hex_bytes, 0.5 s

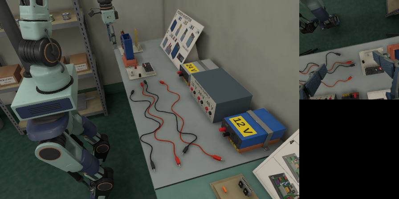R -234 439 1065, 1 100 -3, -31 3 95, 123. Base. Camera 731, -4 63 78, 100 7 0

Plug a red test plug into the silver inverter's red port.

5C07589F77CA75437CA7B800800800
